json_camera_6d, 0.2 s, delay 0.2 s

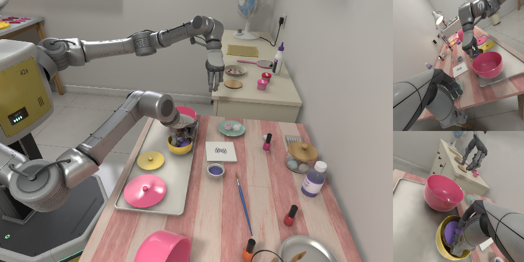R -54 39 894, -3 80 60, 69 -42 59, 4, tips 17 37 122, 19 64 123, 7 49 67, -11 46 60. L 64 -197 1061, -3 80 60, -18 -59 78, 39, tips 14 -23 134, 26 -78 135, 7 -78 135, -11 -43 72. Base. Camera 608, 3 -80 -60
{"right": {"position": [-0.054, 0.039, 0.894], "rotation": [-0.723, -0.431, 0.540, 0.690, -0.416, 0.592], "gripper": 0.004, "thumb": [0.017, 0.037, 0.122], "index": [0.019, 0.064, 0.123], "middle": [0.007, 0.049, 0.067], "ring": [-0.011, 0.046, 0.060]}, "left": {"position": [0.064, -0.197, 1.061], "rotation": [-0.983, 0.081, -0.166, -0.181, -0.594, 0.784], "gripper": 0.039, "thumb": [0.014, -0.023, 0.134], "index": [0.026, -0.078, 0.135], "middle": [0.007, -0.078, 0.135], "ring": [-0.011, -0.043, 0.072]}, "base": [0.000, 0.000, 0.000]}

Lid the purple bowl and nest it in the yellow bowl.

{"right": {"position": [-0.054, 0.031, 0.889], "rotation": [-0.723, -0.431, 0.540, 0.690, -0.416, 0.592], "gripper": 0.007, "thumb": [0.017, 0.034, 0.122], "index": [0.019, 0.066, 0.123], "middle": [0.007, 0.048, 0.068], "ring": [-0.011, 0.046, 0.060]}, "left": {"position": [0.064, -0.197, 1.061], "rotation": [-0.983, 0.081, -0.166, -0.181, -0.594, 0.784], "gripper": 0.039, "thumb": [0.014, -0.023, 0.134], "index": [0.026, -0.078, 0.135], "middle": [0.007, -0.078, 0.135], "ring": [-0.011, -0.043, 0.072]}, "base": [0.000, 0.000, 0.000]}
